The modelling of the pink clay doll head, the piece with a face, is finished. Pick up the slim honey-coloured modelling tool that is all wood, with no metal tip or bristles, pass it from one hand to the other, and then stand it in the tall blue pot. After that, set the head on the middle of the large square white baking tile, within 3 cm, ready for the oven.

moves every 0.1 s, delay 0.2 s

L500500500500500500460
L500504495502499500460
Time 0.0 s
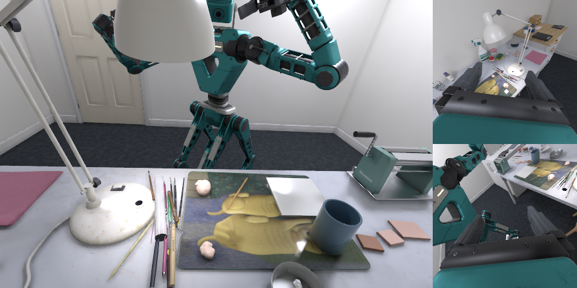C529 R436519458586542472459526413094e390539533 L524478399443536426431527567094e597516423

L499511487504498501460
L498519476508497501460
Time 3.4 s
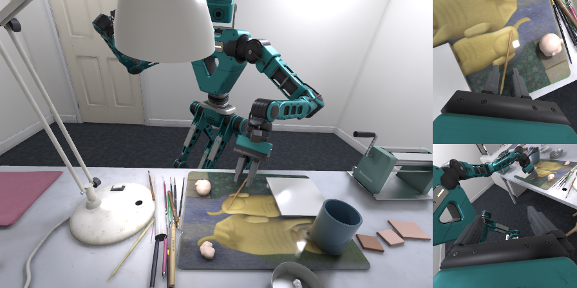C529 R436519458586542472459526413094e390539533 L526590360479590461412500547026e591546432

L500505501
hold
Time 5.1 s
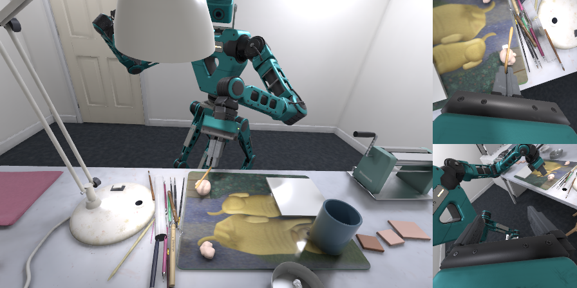C529 R436519458586542472459526413094e390539533 L497576364484590459407500537005e567551419

L448500507500497501500e461491486
L450500507500497500500e461488487
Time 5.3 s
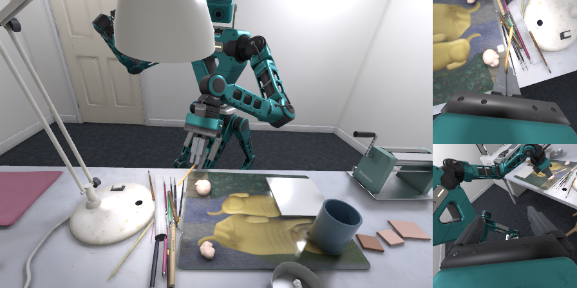C529 R436519458586542472459526413094e390539533 L485576365485590459406500535005e557552416

L450500507500497500500e460485488
L450500507500497501500e458484492
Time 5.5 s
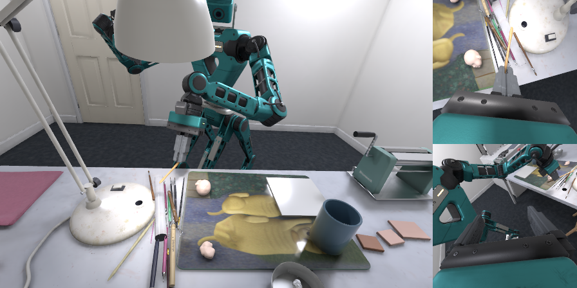C529 R436519458586542472459526413094e390539533 L474576366486590459405500532005e548549413

L450500507500497501500e456483495
L449500507500497500500e453484500
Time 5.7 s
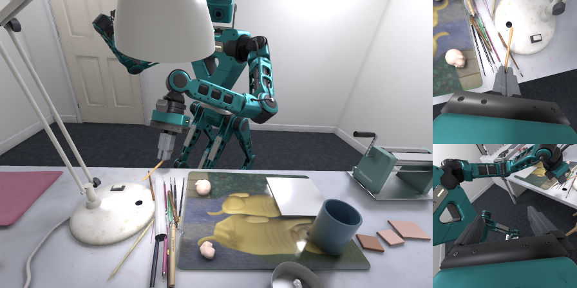C529 R436519458586542472459526413094e390539533 L463576368487590458405500530005e538545410

L449500507500497500500e452483504
L449500508500497501500e451482508
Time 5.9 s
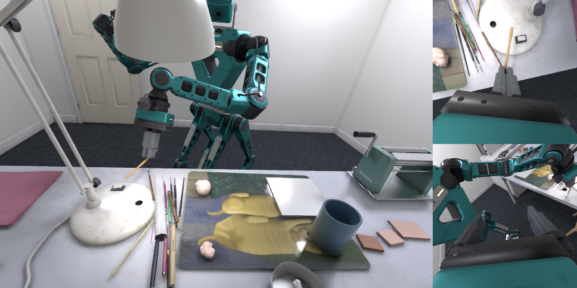C529 R436519458586542472459526413094e390539533 L451576369488590458404500528005e527541410

L450501507500497501500e451479512
L454509507500497500500e453480518
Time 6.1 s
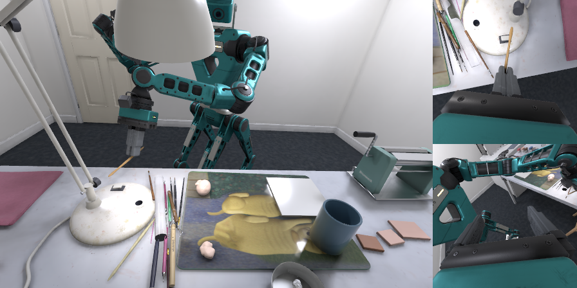C529 R436519458586542472459526413094e390539533 L440576370489590458403500525005e516537412

L460518506500497500500e457483523
L477528504
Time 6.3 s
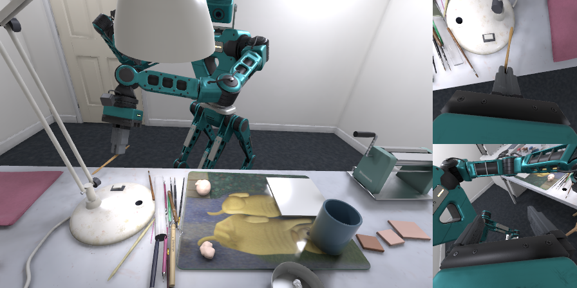C529 R436519458586542472459526413094e390539533 L429577372491590457403501522005e505532415

L492534501500500501500
L500531500
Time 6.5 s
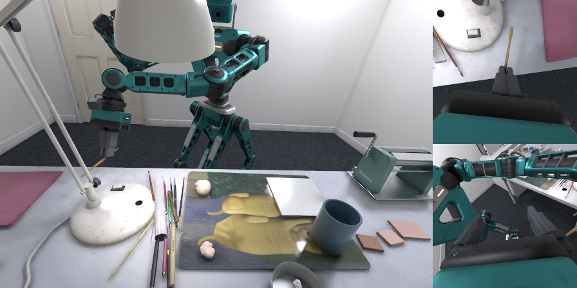C529 R436519458586542472459526413094e390539533 L423585372492590457402501521005e498530420

L500520500
L500509501
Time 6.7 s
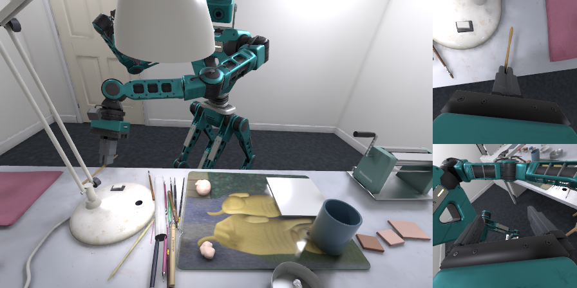C529 R436519458586542472459526413094e390539533 L423590372491590457402500521005e497533422

L500503501
hold
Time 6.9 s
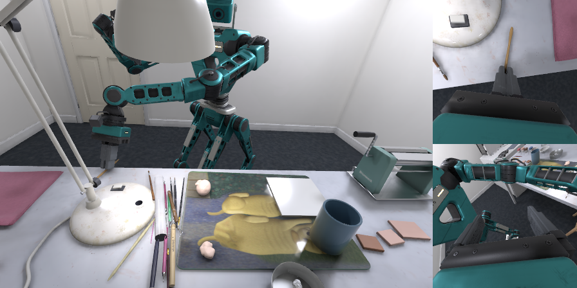C529 R436519458586542472459526413094e390539533 L423592372491590457402500521005e496534422

hold
L501500500500500500515
hold
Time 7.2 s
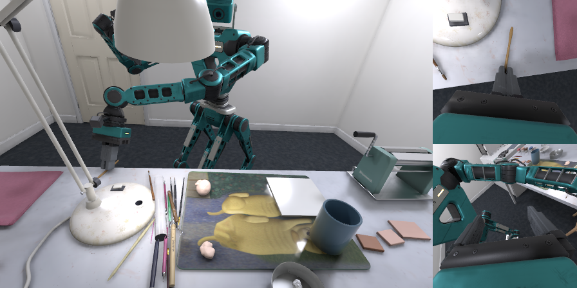C529 R436519458586542472459526413094e390539533 L423592372491590457402500521005e496534422

hold
hold
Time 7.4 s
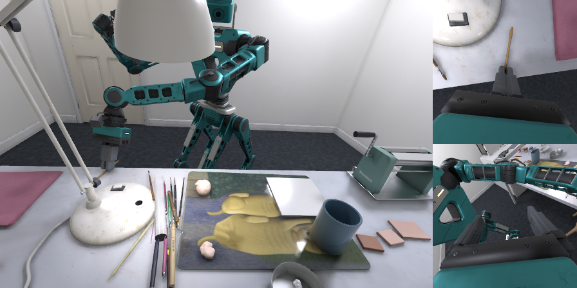C529 R436519458586542472459526413094e390539533 L423592372491590457402500521011e497534422

R499503496500502501460 L499495500
R499507490501505502460 L499485500
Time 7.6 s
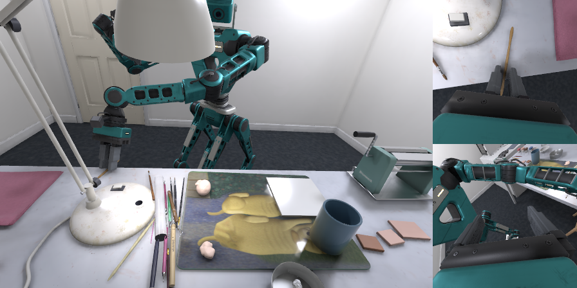C529 R436519458586542472459526413094e390539533 L423592372491590457402500521020e497534422

R498513482502509503460 L504475499500502501500
R497519473502512504500 L511467497500505503500
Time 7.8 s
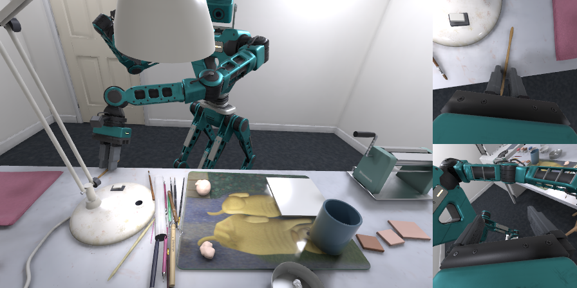C529 R436520457585543470457526414094e390539533 L423591372491590457402500521020e497533421

R496524467503515505461 L518469495499509505515
R495526465503517505500 L525479494499513507500
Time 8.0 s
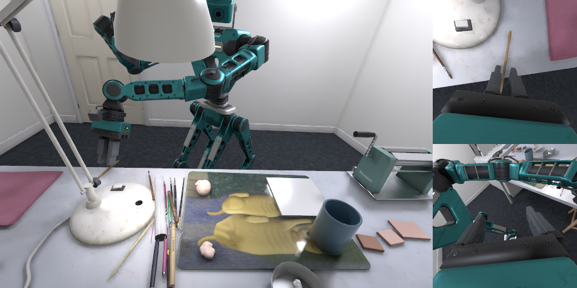C529 R436525450580547462447526419075e391540532 L425582372487590457403498525020e503532417

R495525464503517506500 L530487494499516507500
R495525464503517506500 L531489494499516508500
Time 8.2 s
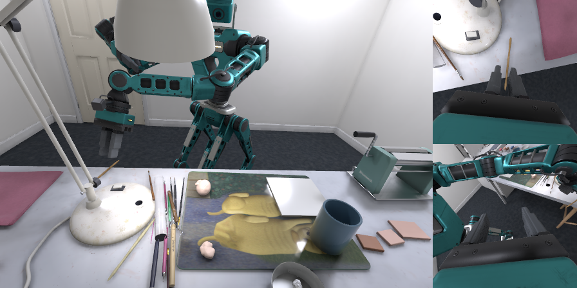C529 R435530442573550454436525427057e391540531 L431577371478588458406493534029e514533411

R495525465503517506500 L530489494499516508500
R494526465504517506500 L530489494499516508500
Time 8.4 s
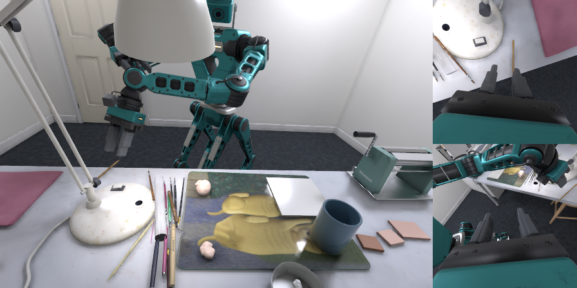C529 R434535436566554448429524434045e392541528 L436575370471587459410490543035e527535407

R494526465504518506500 L531489494499516508500
R494526466503518506500 L531488495499516508500
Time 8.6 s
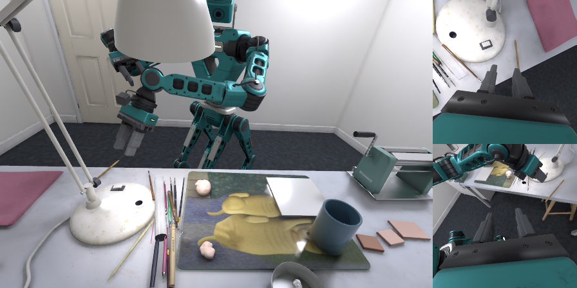C529 R433541428557558442420522444045e393541525 L443572369461584463417485554035e539535405

R494525466503517505500 L530488495499516508500
R494525466503517505500 L530488495499516507500
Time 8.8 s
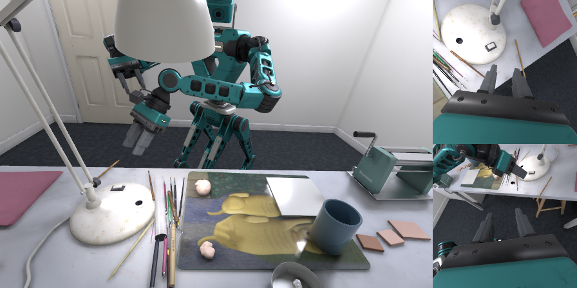C529 R432546420546562437412520456045e395541521 L450569368451581467425481564035e550534405

R494525466503517506500 L531488495499516507500
R493525466503517506500 L531488496499516508500
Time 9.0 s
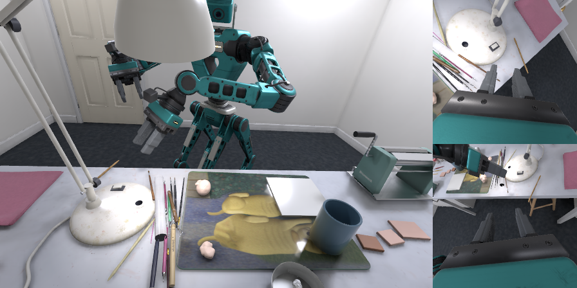C529 R431552413535566433407518468045e398542516 L457567367443577473435477573035e560533406

R493525467503518506500 L532488495499516508500
R494525467503518506500 L532488496499517508500
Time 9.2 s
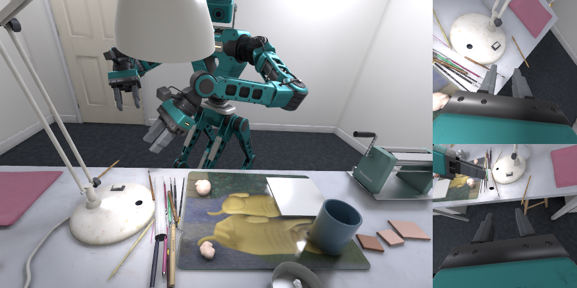C529 R429558405523568431403514481045e401542510 L464564366435573480446475580035e568530408

R494524468503517506500 L532488496499517508500
R494523469503516506500 L531488496499516508500
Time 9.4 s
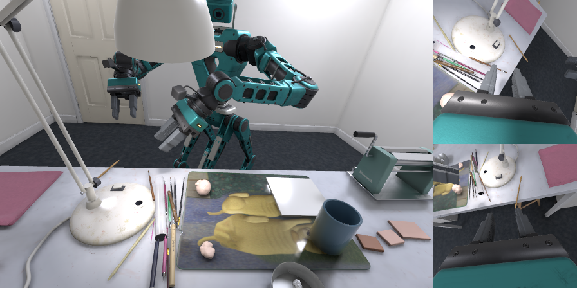C529 R428563398511571430401510494045e406542504 L471561365429569487458472586035e575528410

R495520474503514505500 L531487496499516508500
R496516481502511503500 L532487497498517508500
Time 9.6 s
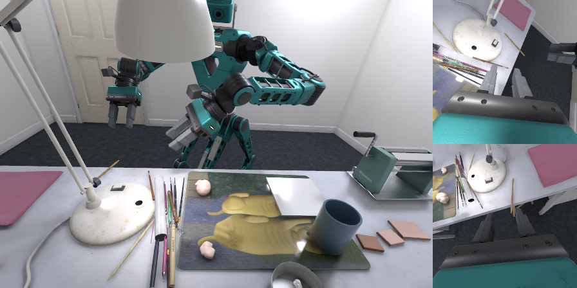C529 R427569391499573431400505507045e412541498 L478558364424564496471471591035e579527412

R497509488501507502500 L532487497498516508500
L530488497499515508500
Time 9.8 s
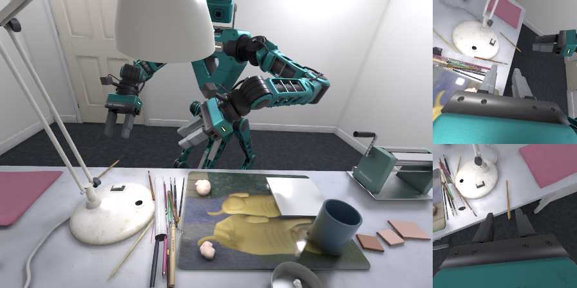C529 R426573385490574433401501517045e417540493 L485555363420560505484471594035e582526413

L525490498499513507500
L518493499499510505500
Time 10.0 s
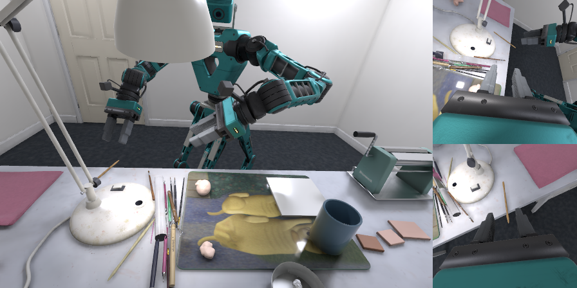C529 R426574383486574434402500521045e419539491 L494552363417553516500472596035e583526414

R500501500 L511496499500506502500
R500501500 L505498499500503501500
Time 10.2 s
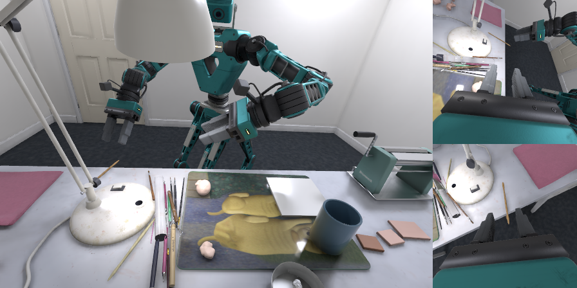C529 R426574383486574434402500521045e419539492 L498550362416550521507473596035e582526414

hold
L500500500
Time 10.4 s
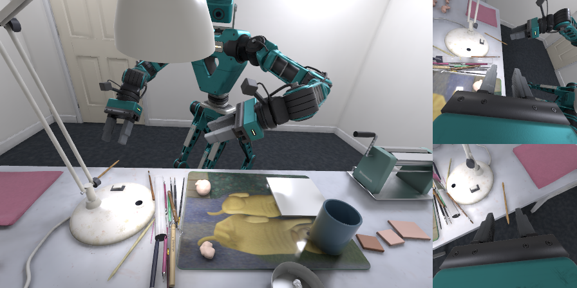C529 R426575383486574434402500521045e419540492 L500550362416549524511473596035e582527413

hold
hold
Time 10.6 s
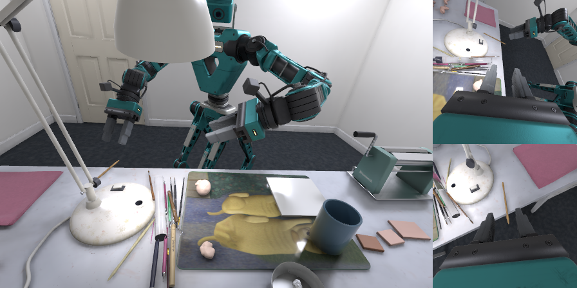C529 R426575383486574434402500521045e419540492 L500549362416549524512473596035e582527413

R499507496501501500481
R498515492
R499523488502501500500
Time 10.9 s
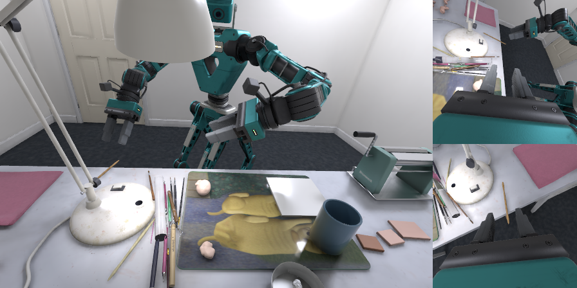C529 R426575383486574434402500521045e420539491 L500550362416549524512473596035e582527413

R498529487503501499500e521493486
R498526490e517494488
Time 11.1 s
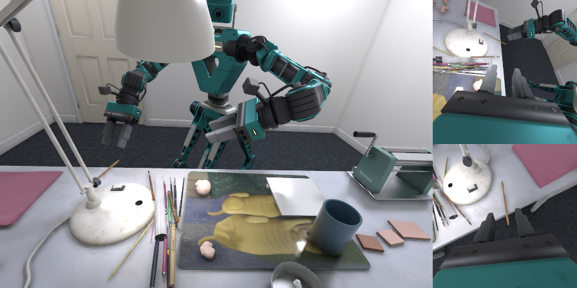C529 R425579381485575436402500522035e424539488 L500550362416549524512473596035e582527413

R498520496e511499494
R500515499
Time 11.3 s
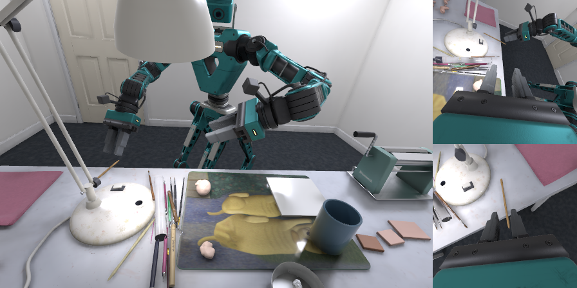C529 R425586378486577437403500522026e428537485 L500550362416549524512473596035e582527413

R501511499500500500480
R500507500
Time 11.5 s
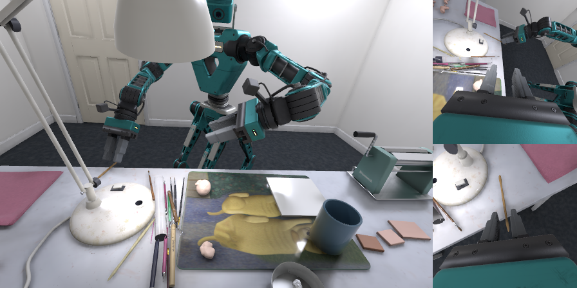C529 R424590377486577437403500522026e430538485 L500549362416549524512473596035e582526413

R500503500
hold
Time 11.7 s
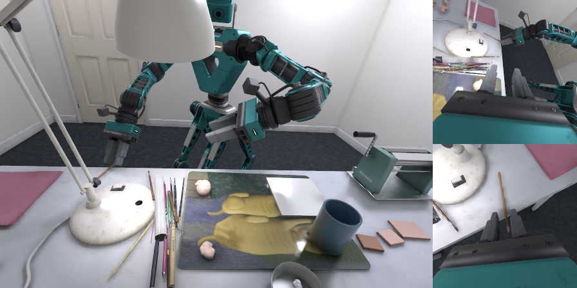C529 R425592377485577437403500522026e431538484 L500550362416549524512473596035e582527413

hold
hold
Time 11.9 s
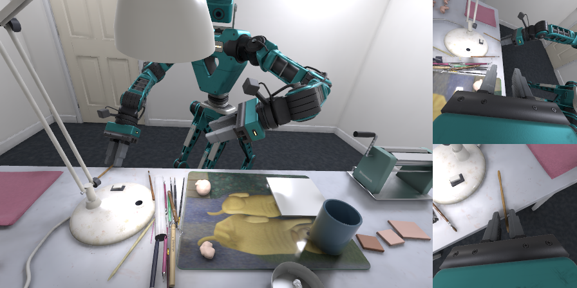C529 R424593377485577437403500522011e431538484 L500550362416549524512473596035e582527413

R500500500500500500497
hold
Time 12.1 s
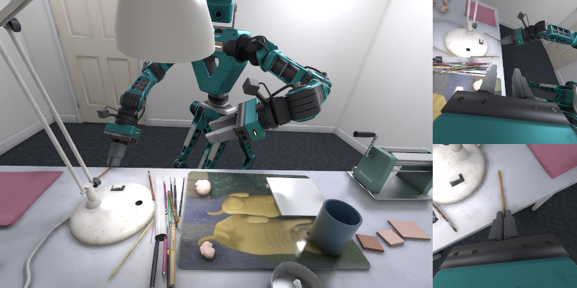C529 R425593377486577437403500522005e431538484 L500550362416549524512473596035e582527413

hold
R500490500499499500506 L500500501500501500500
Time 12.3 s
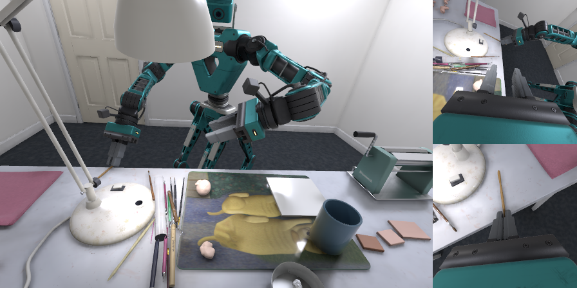C529 R425593377486577437403500522005e431538484 L500550362416549524512473596035e582527413

R501479500499498500500
R505470500497495501500 L500500500500502501500
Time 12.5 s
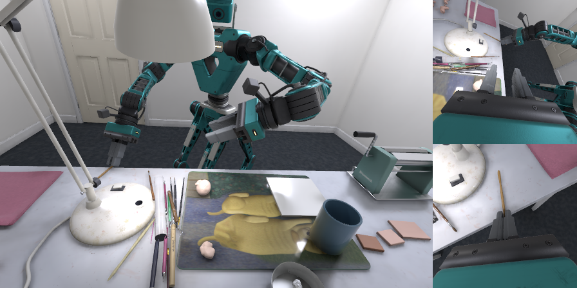C529 R425592377486577437403500522005e430538485 L500550362416549524512473596035e582527413

R511466499495490501500 L500500500500503502500
R517473499494487501500 L500499501499503502500
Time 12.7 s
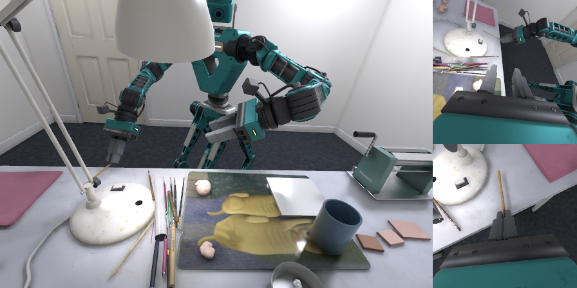C529 R425586377487576436402500520005e426537486 L500550362417549525513473595035e581527413

R522483500492485501500 L500499501499503501500
R525489500492484502500 L500500501500504501500
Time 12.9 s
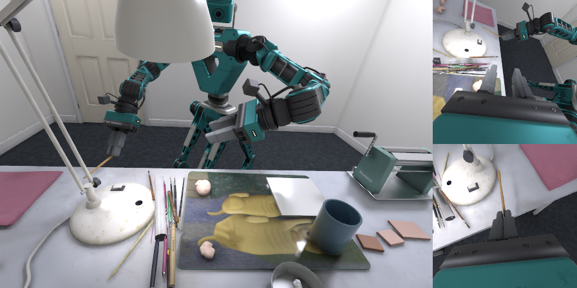C529 R428579377492573432401500511005e422537488 L500550362416548527516473595035e580527413

R525491500492484502500 L500500501500504502500
R526492500492484501500 L501500501500504503500
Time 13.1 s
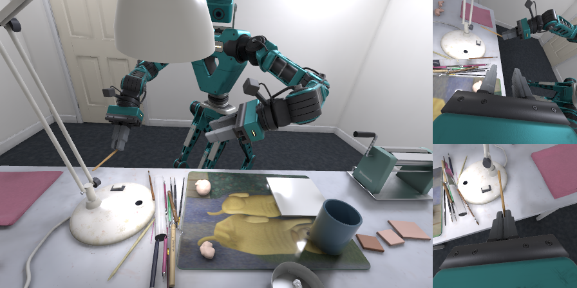C529 R433576377500568427400499500005e420539490 L500549363417547529518474595035e579528412

R525493500492484501500 L500499501499505503500
R525492500492484501500 L500499501499506502500
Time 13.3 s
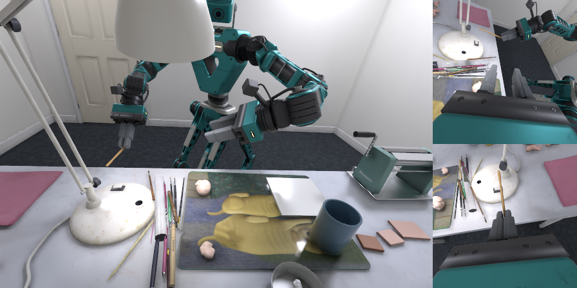C529 R439574377508564423401497487005e419540492 L500549363417546532522474594035e578529412

R525491501492484501500 L500500501500506502500
R525491501492484501500 L500500501500505503500
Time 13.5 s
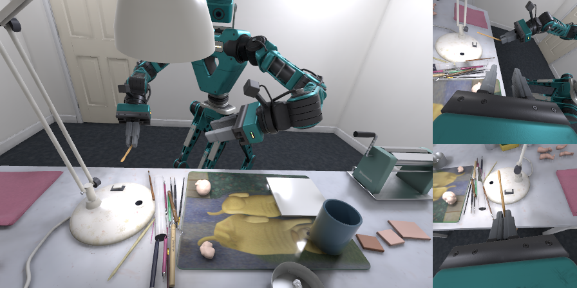C529 R445572377518559421403495475005e418541493 L500549363417544535526476593035e576529411

R525492501492484502500 L500499501499505503500
R526493502492484502500 L500499501499505502500
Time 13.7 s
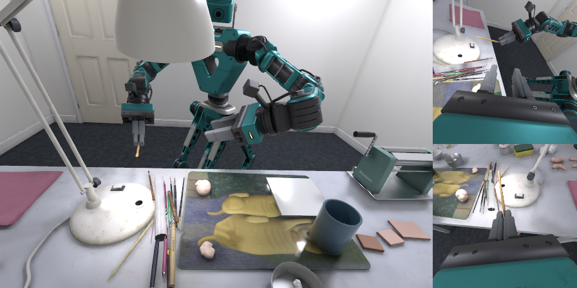C529 R451570378527554420407493464005e418541493 L500549363418543539531476592035e573530410

R526493502492484501500 L500500501500504502500
R525492502492485501500 L501500501500504502500
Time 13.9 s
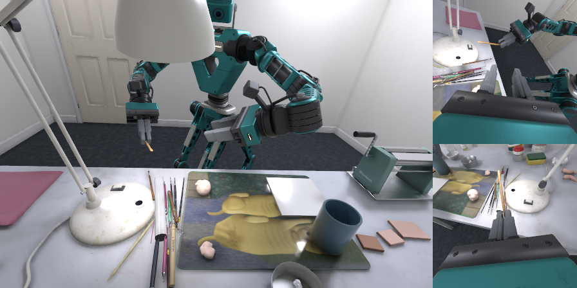C529 R456568378536550421412489453005e419542493 L500549363419541541535478591035e572530409

R525491502492485502500 L500500501500504502500
R524491502492484502500 L500500500500503502500
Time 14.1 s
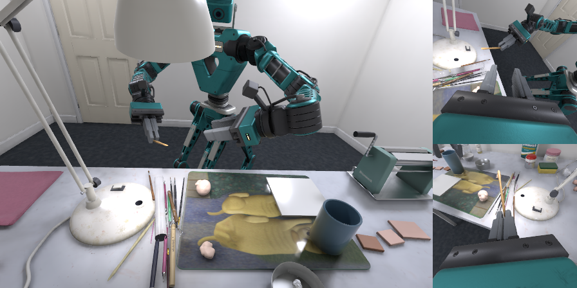C529 R462567379545545423419486444005e420543493 L500549364419540544538478590035e570530408

R522493502492485502500 L500500500500502501500
R518495502494489501500
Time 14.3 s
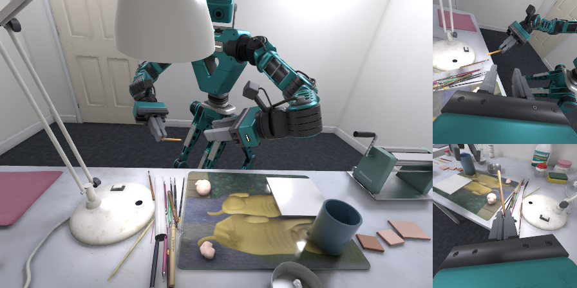C529 R468565379554541426426481435005e423543491 L500549364420539546541479589035e568530408

R512496502496493501500 L500500501499501500500
R506498501498496501500
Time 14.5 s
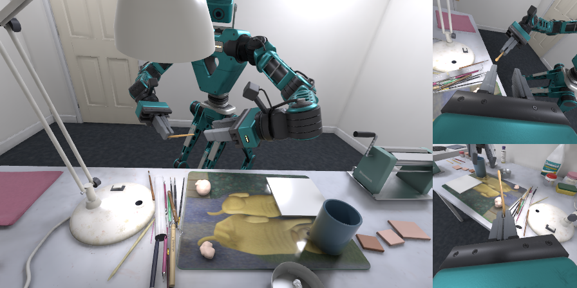C529 R472563380561538430434476429005e425544490 L500549364420538547542479588035e568530408

L500500500500501501500
hold
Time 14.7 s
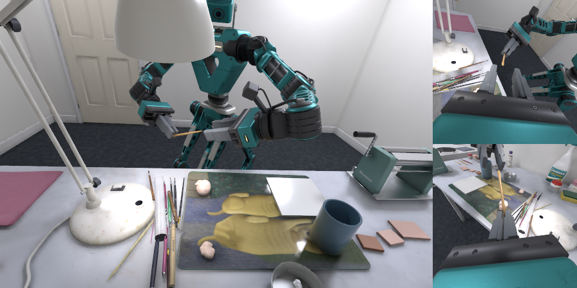C529 R474562380564536432437474427005e426544490 L500549364421538547543480588035e568530408

hold
hold
